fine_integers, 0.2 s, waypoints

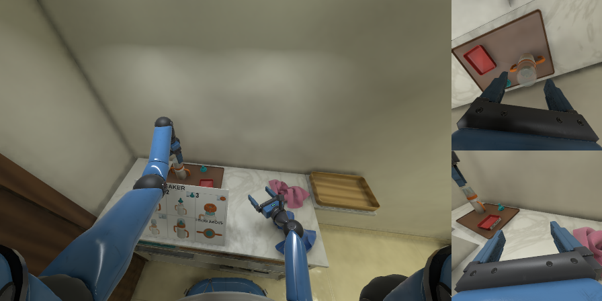R 508 -168 128, 85 43 -29, 45 -89 0, 94. L 698 283 192, 0 0 -100, 62 79 0, 76. Base. Camera 110 0 858, 69 0 -72, 0 -100 0
50757,-16770,12804,-22650,-5424,-16724,9400,69822,28253,19208,-10288,-29668,33,7600,0,0,0

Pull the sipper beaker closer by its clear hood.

50778,-16757,12798,-22649,-5425,-16723,9400,69849,28249,18792,-10294,-29675,27,7600,-5,-10,-6
